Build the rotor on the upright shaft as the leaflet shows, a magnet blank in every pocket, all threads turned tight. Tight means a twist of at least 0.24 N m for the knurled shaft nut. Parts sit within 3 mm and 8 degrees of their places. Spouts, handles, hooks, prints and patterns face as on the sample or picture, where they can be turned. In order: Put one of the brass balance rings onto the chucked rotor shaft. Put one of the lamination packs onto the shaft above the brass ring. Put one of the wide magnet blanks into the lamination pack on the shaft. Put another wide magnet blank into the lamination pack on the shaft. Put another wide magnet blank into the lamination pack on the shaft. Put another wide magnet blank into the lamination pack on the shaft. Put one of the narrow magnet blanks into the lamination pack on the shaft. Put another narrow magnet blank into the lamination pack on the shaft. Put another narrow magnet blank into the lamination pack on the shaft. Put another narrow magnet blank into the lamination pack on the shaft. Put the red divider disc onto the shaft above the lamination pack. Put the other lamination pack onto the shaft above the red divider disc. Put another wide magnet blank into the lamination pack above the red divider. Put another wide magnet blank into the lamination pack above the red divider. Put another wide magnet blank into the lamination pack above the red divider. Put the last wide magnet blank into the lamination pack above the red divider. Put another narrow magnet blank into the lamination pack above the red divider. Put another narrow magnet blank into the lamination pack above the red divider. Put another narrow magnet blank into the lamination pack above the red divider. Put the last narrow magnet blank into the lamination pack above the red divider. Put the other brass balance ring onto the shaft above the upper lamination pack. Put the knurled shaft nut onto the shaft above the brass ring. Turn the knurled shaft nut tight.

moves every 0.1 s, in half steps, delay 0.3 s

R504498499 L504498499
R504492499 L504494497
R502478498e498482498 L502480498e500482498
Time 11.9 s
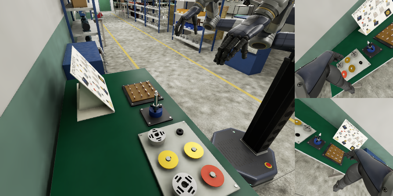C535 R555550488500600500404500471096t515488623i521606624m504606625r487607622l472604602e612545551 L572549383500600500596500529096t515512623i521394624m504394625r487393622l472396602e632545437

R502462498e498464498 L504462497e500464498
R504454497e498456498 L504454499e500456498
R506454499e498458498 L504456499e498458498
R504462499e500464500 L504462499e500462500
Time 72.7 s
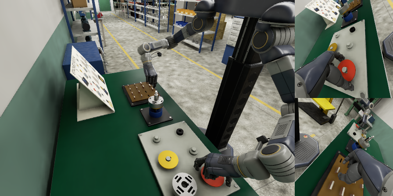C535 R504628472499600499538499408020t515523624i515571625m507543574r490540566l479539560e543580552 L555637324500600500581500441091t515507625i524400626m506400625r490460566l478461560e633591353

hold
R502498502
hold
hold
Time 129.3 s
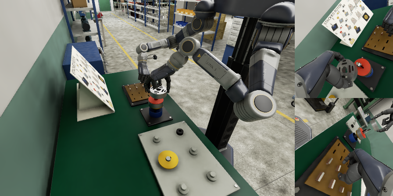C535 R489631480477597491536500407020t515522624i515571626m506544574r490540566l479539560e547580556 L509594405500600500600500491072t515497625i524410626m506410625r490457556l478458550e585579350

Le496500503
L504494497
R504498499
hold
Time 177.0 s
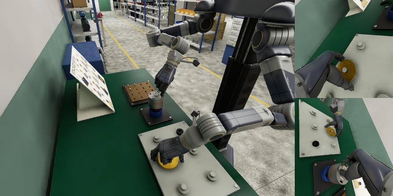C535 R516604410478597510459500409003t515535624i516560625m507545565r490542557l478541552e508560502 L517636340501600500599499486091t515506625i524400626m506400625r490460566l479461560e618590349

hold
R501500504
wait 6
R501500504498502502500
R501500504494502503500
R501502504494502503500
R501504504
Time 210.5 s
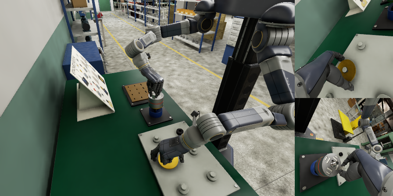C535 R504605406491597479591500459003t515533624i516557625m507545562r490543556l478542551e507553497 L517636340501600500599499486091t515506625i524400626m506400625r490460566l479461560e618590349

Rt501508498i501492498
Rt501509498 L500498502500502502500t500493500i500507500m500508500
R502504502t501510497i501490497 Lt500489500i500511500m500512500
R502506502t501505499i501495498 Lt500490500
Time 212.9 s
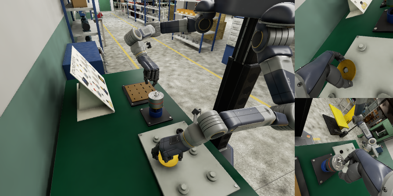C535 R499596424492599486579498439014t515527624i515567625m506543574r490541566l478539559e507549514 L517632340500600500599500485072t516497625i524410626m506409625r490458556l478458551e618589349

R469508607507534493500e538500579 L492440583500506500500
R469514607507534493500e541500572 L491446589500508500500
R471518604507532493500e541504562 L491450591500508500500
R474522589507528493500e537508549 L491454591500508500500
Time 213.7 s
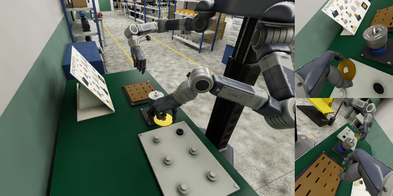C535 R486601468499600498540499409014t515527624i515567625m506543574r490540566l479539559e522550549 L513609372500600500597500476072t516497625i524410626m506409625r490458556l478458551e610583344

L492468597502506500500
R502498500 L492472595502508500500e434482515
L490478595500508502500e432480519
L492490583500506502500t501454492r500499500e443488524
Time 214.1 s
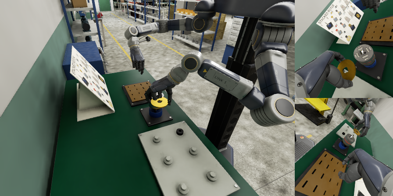C535 R485603472501600500535500406014t515527624i515567625m506543574r490540566l479539559e525551552 L510601392500600500596500471072t516497625i524410626m506409625r490458556l478458551e597579345

L496508560500504500500
L499514533500504500500
hold
L502500500
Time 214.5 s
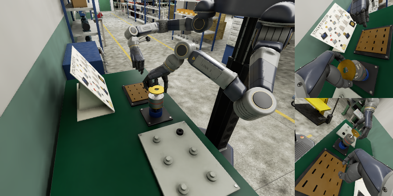C535 R485603472500600500535500406014t515527624i515567625m506543574r490540566l479539559e524551552 L507598411500600500594500466072t515497625i524410626m506409625r490458556l478458551e583576349

hold
hold
hold
Lt504454492
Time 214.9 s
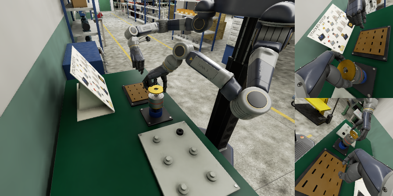C535 R485603472500600500535500406014t515527624i515567625m506543574r490540566l479539559e524550552 L507600414500600500593500464072t514497625i524410626m506409625r490457556l478458551e581577351

R504498497 L504498497
hold
L504498497
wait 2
L504510499
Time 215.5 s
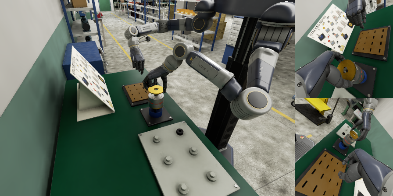C535 R485603472500600500535500406014t515527624i515567625m506543574r490540566l479539559e524550552 L507600414500600500593500464072t515497625i524410626m506409625r490457556l478458551e582577351

L504524499
L504526499
L504520501
L502510502
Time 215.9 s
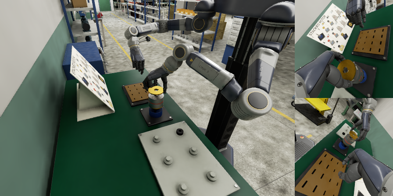C535 R485603472500600500535500406014t515527624i515567625m506543574r490540566l479539559e524550552 L507602414500600500593500464072t515497625i524410626m506409625r490457556l478458551e582578351

hold
L502498500
hold
hold
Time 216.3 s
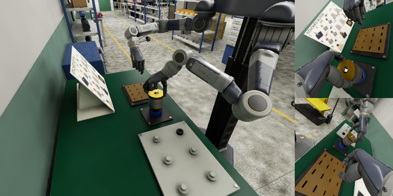C535 R485603472500600500535500406014t515527624i515567625m506543574r490540566l479539559e524550552 L507606414500600500593500464072t515497625i524410626m506409625r490457556l478458551e584580351

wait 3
L504498499
L504500499500498500500
L504504499
L502506500
L502506500t505454492
L502504500
L504502499
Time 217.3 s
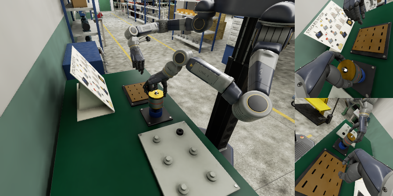C535 R485603472500600500535500406014t515527624i515567625m506543574r490540566l479539559e524550552 L508607414500600500594500465072t515497625i524410626m506409625r490457556l478458551e585581352

hold
hold
hold
Lt502455492
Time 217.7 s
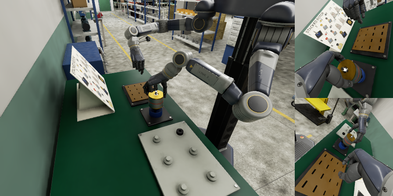C535 R485603472500600500535500406014t515527624i515567625m506543574r490540566l479539559e524550552 L507608414500600500594500465072t516497625i524410626m506409625r490457556l478458551e585582352

hold
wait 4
L502502500t501472498i498514500m501514498
Lt500495500i500502500m500503500
Lt500501500i500499500m500499500
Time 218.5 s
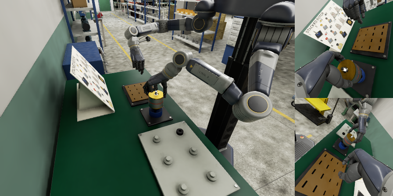C535 R485603472500600500535500406014t515527624i515567625m506543574r490540566l479539559e524551552 L508608414500600500594500465072t516497625i524410626m506409625r490457556l478458551e585582352

Lt500502500i500498500m500498500
Lt500504500i500496500m500496500
Lt500506500i500493500m500492500r500501501l500501501
Lr500501502l500501502
Lt500503500r500502506l500502505
Lt500502500i500499500r500500505l500501503
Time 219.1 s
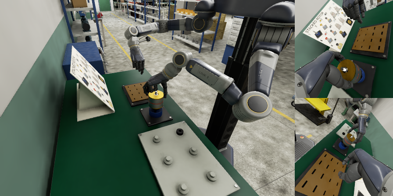C535 R485603472500600500535500406014t515527624i515567625m506543574r490540566l479539559e524551552 L508608414500600500594500465078t515500625i524407626m506407625r490457556l478458551e585582352

Lr500501503l501502504
Lm501500500r500500502l501501503
Lr500500502l501501504
Lr500500502l500500502
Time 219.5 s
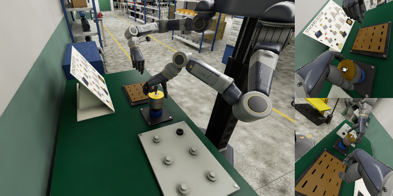C535 R485603472500600500535500406014t515527624i515567625m506543574r490540566l479539559e524550552 L508608414500600500594500465090t515505625i524401626m506400625r490459561l478460555e585582352

Lr500500502
L504490499l500500501
L505466495500496502500r500501501e490482491
L515452483500488502500r500501501
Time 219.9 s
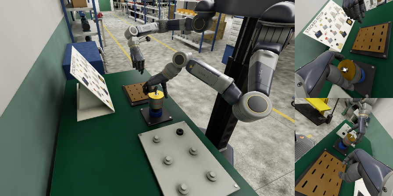C535 R485603472500600500535500406014t515527624i515567625m506543574r490540566l479539559e524550552 L507608414500600500594500465091t515506625i524400626m507400625r490459564l479461559e585582352

L535462458500480500500
L552482436502474500500
L558504425502472500500e578522481
L558524425500470498500t500496500i500506500m500507500e587528489
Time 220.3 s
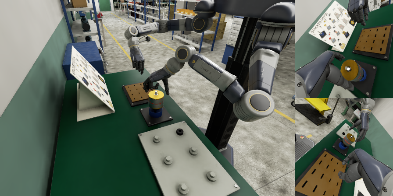C535 R485603472500600500535500406014t515527624i515567625m506543574r490540566l479539559e524551552 L510601411499600500596501471091t515506625i524400626m507400625r490460566l479461560e585579350

L557540428498470498500t500490500i500511500m500512500e593534501
R502500500 L554548432500472500500i500510499m500512500e600538514
L549556439500472500500t500492499i500510500m500512500e595538525
L545564444498470498500t500492499i500512500m500512500e587534532
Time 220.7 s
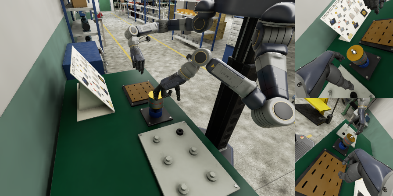C535 R485603472500600500535500406014t515527624i515567625m506543574r490540566l479539559e524551552 L522604395500600501600500492083t515503625i524405626m507404625r490460566l479461560e601584347

L539572453500470498500t500490500i500505500m500505500e578530540
L531574464500474498500t500496500i500505500m500504500
L520568476500478500500t500496500i500503500
L510554488498484500500t500497500
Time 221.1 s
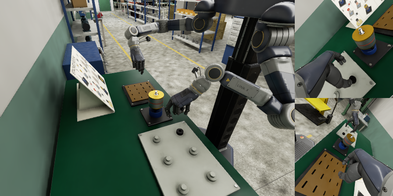C535 R485603472500600500535500406014t515527624i515567625m506543574r490540566l479539559e524551551 L532617382500600500599500515056t515491624i524420626m507420625r490460566l479461560e622592352

L505538495498490500500t500499500
L502524500500494500500t500490499i499506499m500506499r500500499l500500498
Lt500498500i500501500m500502500r500499500l501500500
L502502500i500498500m500499500r500500501
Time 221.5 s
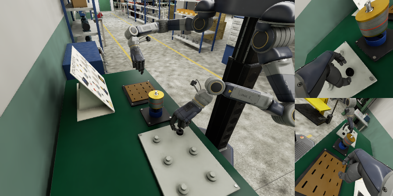C535 R485603472500600500535500406014t515527624i515567625m506543574r490540566l479539559e524551551 L535630378500600500596500529048t515486625i524423626m507422625r490460566l479461560e633597360

Lr500500501l500500501
hold
hold
L504512499
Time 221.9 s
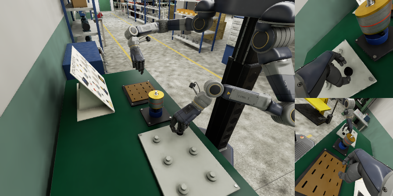C535 R485603472500600500535500406014t515527624i515567625m506543574r490540566l479539559e524551551 L535633378500600500595500531044t515483624i524424625m507424625r490460566l479461560e634598361

L504524499t500495500i500504500m500504500
L504524499t500488500i500512500m500512500
L502514500i500512500
L502506502t500489498i499505499m500505499r500500499l500500499
Lt502475492i499509497m499509496r500500497l501500497
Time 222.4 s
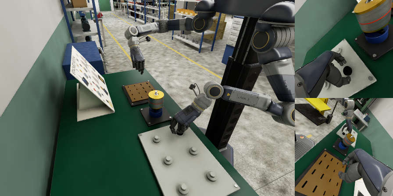C535 R485603472500600500535500406014t515527624i515567625m506543574r490540566l479539559e524551551 L535635378500600500595500531044t515483625i524424625m507424625r490460566l479461560e635598362

Lt504461483i498517494m499517492
L502502500t505460481i498520493m499520491r500500497l501499497
Lt505460481i497522493m499521491r500500497l501499497
L502496500t504464484i497520493m499519492r500500497
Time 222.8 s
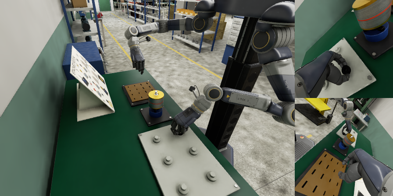C535 R485603472500600500535500406014t515527624i515567625m506543574r490540566l479539559e524550551 L535637378500600500595500531027t515474624i523432625m507432625r490460566l478461559e635598362

L500476502500496498500t505462483i497521493m499520492r500500497l500500498
L495450507500494500500t504467486i498519494m500517493r500500497l500500498
L483428521500488500500t503474491i498514496m500513495l500500498
L473418535498482500500t502479493i498512497m500511496r500499497l500499498e410520507
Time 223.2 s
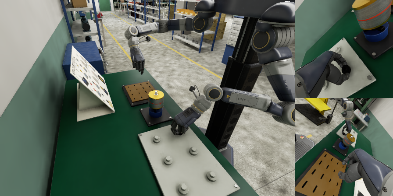C535 R485603472500600500535500406014t515527624i515567625m506543574r490540566l479539559e524551551 L536637378500600500595500531024t515472624i524432625m506433625r490460561l479460555e635598362

L468422548500480500500t502478493e388510498
L462428553500480500500t502475491i498513496m499512495l500499499e374482476
L457430558500482500500m499512496r499499499l500499499e362462475
L454432563498482500500e355456496
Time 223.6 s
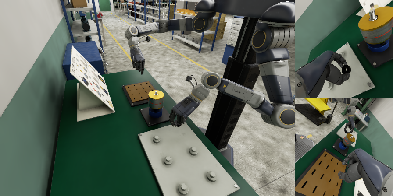C535 R485603472500600500535500406014t515527624i515567625m506543574r490540566l479539559e524551551 L532623382500600500592500539025t516473624i524432625m506433625r491460558l479460552e624601363

L450436567500480500500t502471489i498516496m500514495r499498499e357456520
L449438571500480500500t502470488i498517495m500515494e366454537
L449448571500482500500e384452546
L451460571500484502500t502471489i499516495m500514494e395424528
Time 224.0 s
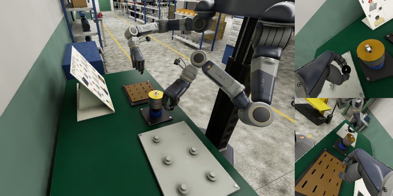C535 R485603472500600500535500406014t515527624i515567625m506543574r490540566l479539559e524550551 L522608393500600500585500552025t516472624i523431625m506433625r490459556l478459551e595595360

L463480555500486502500t501472489e420418505
L477504532500490500500t501473490i498515496m500513495e456450505
L488514514500494500500e485488509
L499508504t502475491i498513496m499512495e497500505
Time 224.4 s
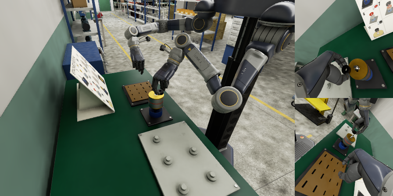C535 R485603472500600500535500406014t515527624i515567625m506543574r490540566l479539559e524550551 L511597409500600500577500564025t516472624i524432625m506433625r490457556l478458551e569583368

hold
Lt502476492
hold
hold
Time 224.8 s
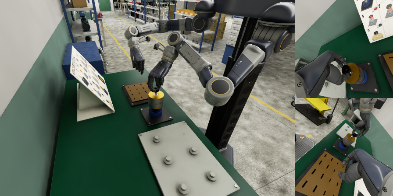C535 R485603472500600500535500406014t515527624i515567625m506543574r490540566l479539559e524551552 L507599414500600500573500568025t515472624i524432625m506433625r490457556l478458551e563576369

hold
Lt502474491
hold
L502498500
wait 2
L504498499
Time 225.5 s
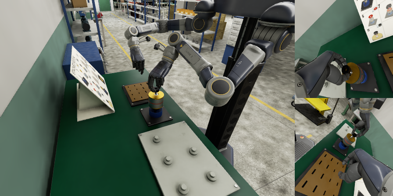C535 R485603472500600500535500406014t515527624i515567625m506543574r490540566l479539559e524551552 L507599414500600500573500568025t515473624i524432625m506433625r490457556l478458551e563577369

L506498499
L506504499
L506512497
L504516497
L502516500
L502512500502528500500
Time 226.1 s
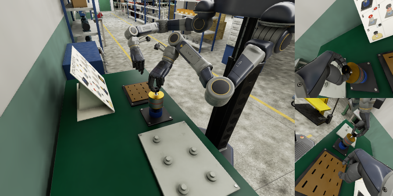C535 R485603472500600500535500406014t515527624i515567625m506543574r490540566l479539559e524551552 L507599414500600500573500568025t515473624i524432625m506433625r490457556l478458551e563577369

L502504498502574500500e549500439
L502500498500604502500t503473490i498514496
L502502498500612502500e573492425
L502500500502610500500t502472490m500512496
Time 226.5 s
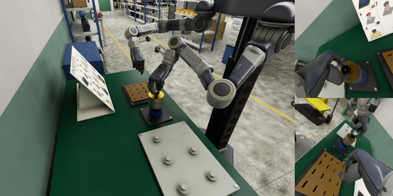C535 R485603472500600500535500406014t515527624i515567625m506543574r490540566l479539559e524551551 L508602414501600500575500566025t515473624i524432625m506433625r490457556l478458551e566579367

L502500500502606500500t502471489m500513495
L502500502502602502500t502470489i498516495
L502500502502600502500t502471489e507474479
L502500502502598502500e484464489
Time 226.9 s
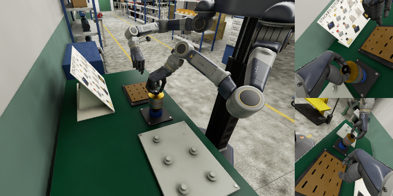C535 R485603472500600500535500406014t515527624i515567625m506543574r490540566l479539559e524551551 L508603413501600500599499488025t515473624i523432625m506433625r490457556l478458551e580577352

L502500502500598502500
L502500502500602500500i499515495
L502500502500606500500
L502500502502610500500t501477493i499512497m500510497e423464547
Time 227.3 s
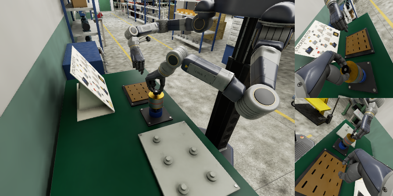C535 R485603472500600500535500406014t515527624i515567625m506543574r490540566l479539559e524551551 L507603413500600500565500424025t515473624i523432625m506433625r490457556l478458551e582571347

L502500502502612500500t500491498i499504499m500504499
L502500502500608502500t500501500i499499500m500499500
L504500501500570502500t500502500i499498500m500498500
L504500499500522500500t500502500i500497500m500497500
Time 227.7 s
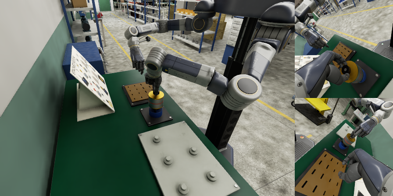C535 R485603472500600500535500406014t515527624i515567625m506543574r490540566l479539559e524551552 L507603413500600500493500400025t515473624i524432625m506433625r490457556l478458551e569565354

L504500497498464500500t500502500i500496500m500496500e520508476
L504500497498416500500t500504500r500501502l500501501
L504500497500392500500i500499500m500498500r500502506l501502505e577538436
L504498497500388500500t500502500r500501505l500501504
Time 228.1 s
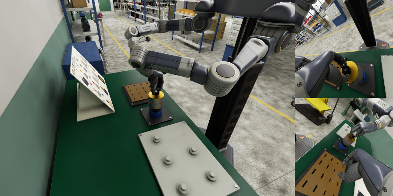C535 R485603472500600500535500406014t515527624i515567625m506543574r490540566l479539559e524551552 L507603414500600501445501416031t515476625i523430625m506431625r490457556l478458551e558560363

L502498500500390500500l500501503
L502498502500394500500r500500502l500500502
L502498502500396502500t500499500r500500502e546546496
L502498502500398502500r500500502l501500502
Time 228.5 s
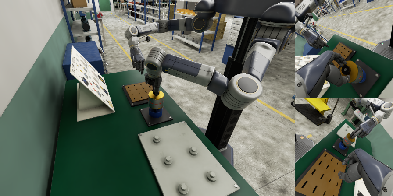C535 R485603472500600500535500406014t515527624i515567625m506543574r490540566l479539559e524550552 L507603413500600500514500401037t515480624i523427625m506428625r490459561l478460555e573567351

L502498500502398500500r500500502
L502498500500398500500r500500502l500500502
L502500500500396500500r500500502l500500502
L500500500500392500500
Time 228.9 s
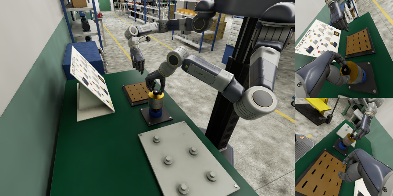C535 R485603472500600500535500406014t515527624i515567625m506543574r490540566l479539559e524551552 L507603414500600500579500439037t515479624i523427625m506428625r490459563l478460557e583575348

L500500500500388498500t500495500i501504500m500504500r500501501
L502500500498388498500e423500582
L504500499498408498500t500495500i500504500m500504500
L504498499498452498500i499500500m500501500
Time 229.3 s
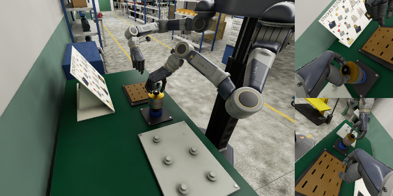C535 R485603472500600500535500406014t515527624i515567625m506543574r490540566l479539559e524551551 L507603414500600501599500512036t515479624i523427625m506428625r490459565l478461559e577579356

L504500497498506498500t502484496i499506499m500506498r500500499l501500499
L502502498500562500500t503470489i499513496m500514494r500500497l501500497e534496450
L503502495500598500500t504464485i498516495m500517493
L503500495500612500500t503468487i498513496m500515494r500500497l501500497
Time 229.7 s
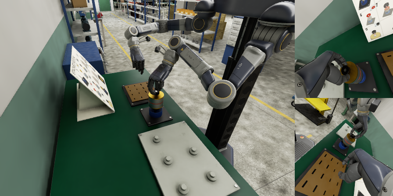C535 R485603472500600500535500406014t515527624i515567625m506543574r490540566l479539559e524551551 L507602414500600501574500568029t515475625i523432625m506431625r490460566l478461559e565580369

L502500498500612500500t501469488i498514496m499516494r500500497e564488436
L500500498500606500500t500472489i499513496m499514495l500500498
L500500498500604502500t499476492i499510497m500511496r500500497l500500498
L500500498502602502500t498481494i499508498m500509497l500500498
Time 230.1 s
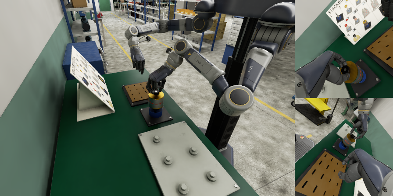C535 R485603472500600500535500406014t515527624i515567625m506543574r490540566l479539559e524551551 L508603414500600500597500523024t517472624i523433625m507432624r490460563l479461557e576580357

L500500498502602500500t498484496i499506499m500507498r500499497l500499498
L500500498500604500500t498486496i499505499m500506498l500499498
L500500498500608502500t498487496i499504499r500499498
L500500498502610502500i499505499r500499499l500499499
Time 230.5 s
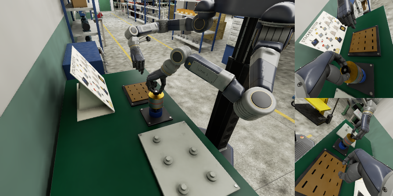C535 R485603472500600500535500406014t515527624i515567625m506543574r490540566l479539559e524551551 L508603414501600500585499448025t517473624i524433625m506433624r490460560l479460554e583575349

L500500500502612500500t498488497m500506498e422456544
L500500500502614500500t499495499i500502499m500502499
L500500500502608500500t500501500i500499500m500499500r500501501l500501501
L500498502502572500500t500502500i500498500m500498500
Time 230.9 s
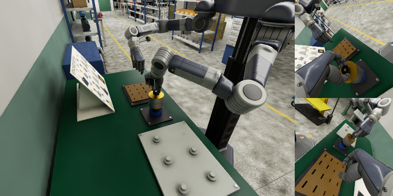C535 R485603472500600500535500406014t515527624i515567625m506543574r490540566l479539559e524551551 L508603413500600499514499401026t516473624i523433625m506432625r490459557l478459552e573570352

Lt499503500i500497500m500497500
Lt499503500i500497500m500496500
Lm500498500
Lt500502500r500500501l501500501
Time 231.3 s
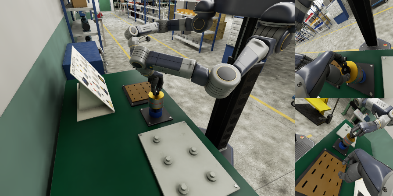C535 R485603472500600500535500406014t515527624i515567625m506543574r490540566l479539559e524551551 L507603414500600500446500416029t517476624i524431625m507431625r490459558l478460552e559562363

Lt499502500r500500503l501501504
L502500500500480500500t499501500r500501504e512502486
L502500498500436500500i500499500
L504500497500402500500r500500502l500500502
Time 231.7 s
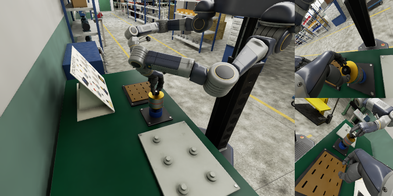C535 R485603472500600500535500406014t515527624i515567625m506543574r490540566l479539559e524551552 L507603414500600500444500417035t516478624i524428625m507427625r490460558l478460552e558561364

L506498497500390502500r500500502e579542440
L504498499500390500500r500500502l500500502
L502498502502392500500r500500502
L502498502502396500500r500500502l500500502
